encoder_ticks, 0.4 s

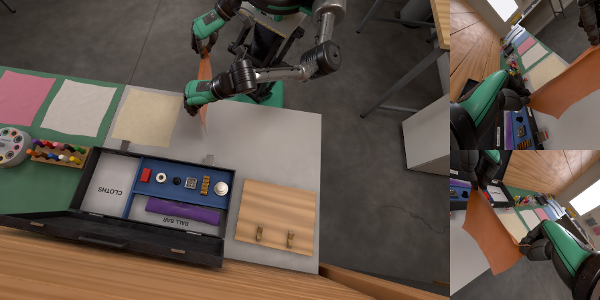R joints 109 13 -85 103 59 -115 108, 482 15 1069, 14 -8 -99, 86 -48 16, 0, tips 15 43 124, 21 53 126, 3 50 125, -12 47 121, -28 49 109. L joints 87 31 -51 64 91 -78 -36, 647 129 1069, 8 -12 -99, -45 88 -14, 0, tips 14 -43 124, 22 -50 126, 4 -49 126, -13 -47 122, -28 -49 109. Torso joints 234. Base. Camera 899 424 1687, -28 -20 -94, -62 79 1
3285,2199,1086,3223,2718,739,3276,0,15,43,124,21,53,126,3,50,125,-12,47,121,-28,49,109,3036,2399,1473,2779,3084,1164,1643,0,14,-43,124,22,-50,126,4,-49,126,-13,-47,122,-28,-49,109,234,0,0,2048

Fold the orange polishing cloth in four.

3339,2176,1042,3208,2787,740,3348,0,18,70,110,20,35,118,4,43,122,-12,47,121,-28,50,109,3049,2369,1474,2736,3101,1144,1594,0,18,-71,111,19,-32,117,5,-39,121,-13,-48,122,-28,-50,109,233,0,0,2048
